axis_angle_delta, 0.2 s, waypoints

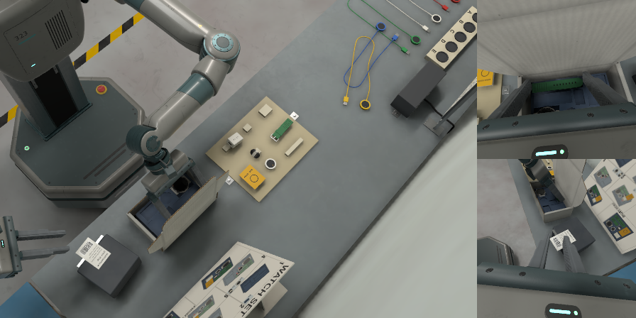R 584 -333 164, 34 66 -67, 89 -46 0, 30. L 719 -28 47, 61 1 -79, 2 -100 0, 117. Base. Camera 1005 -297 1395, -20 32 -93, 72 69 8

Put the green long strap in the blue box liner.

right position: 0.0 0.0 0.0; rotation: 0.77 0.34 -0.53 0.9
left position: 0.0 -0.1 -0.6; rotation: 0.07 -0.50 -0.86 0.5; gripper: 11.5
base: 0.0 0.0 0.0
